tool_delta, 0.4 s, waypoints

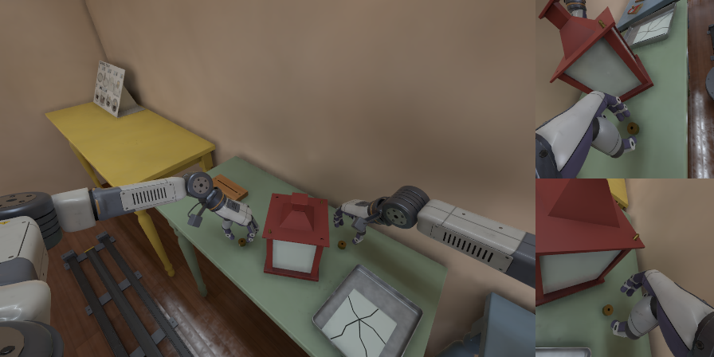R 235 545 433, 0 100 1, -42 -1 91, 55, tips 15 12 124, 24 82 126, 6 82 125, -10 40 66, -22 39 59. L -84 582 443, 0 100 0, -100 0 2, 37, tips 15 -21 124, 24 -73 125, 6 -73 125, -10 -41 66, -21 -40 59. Base. Camera 1405, 0 62 78, 100 0 0

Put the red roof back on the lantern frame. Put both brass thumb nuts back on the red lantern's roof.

R501500536500500493501t500500500i500500500m500500500r500500499l501500499 L500500500500500500501t500501500i500499500m500499500r500500500l500500500 B500500500
